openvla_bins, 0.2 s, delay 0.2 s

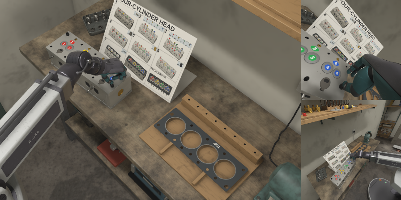R -135 -83 1453, 14 59 79, 76 -57 30, 23, tips 18 28 123, 23 66 123, 6 66 123, -8 31 78, -18 32 70. Base. Camera 1274, 0 -58 -81

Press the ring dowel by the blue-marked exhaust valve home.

128 131 131 128 128 128 84 127 129 128 128 128 128 128 128 128 128 128 128 128 128 128 128 128 128
